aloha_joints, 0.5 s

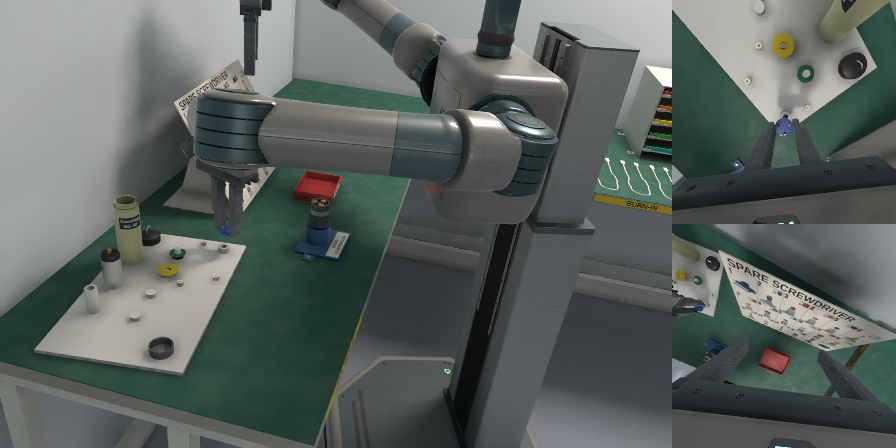R joints 117 60 -90 110 -69 107 -127, 507 -362 326, 0 0 -100, 0 -100 0, 128. L joints 97 13 -105 103 -86 75 -42, 536 -23 69, 0 0 -100, 76 -65 0, 32. Torso joints 612. Camera 440 1066 701, -10 -87 -49, -99 7 8
[1.696, 0.227, -1.832, 1.803, -1.508, 1.312, -0.732, 0.25, 2.036, 1.050, -1.564, 1.913, -1.205, 1.873, -2.220, 1.00, 0.612]

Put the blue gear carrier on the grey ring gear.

[1.814, 0.162, -1.744, 2.031, -1.412, 1.347, -0.517, 0.22, 2.036, 1.049, -1.564, 1.913, -1.206, 1.873, -2.221, 1.00, 0.612]
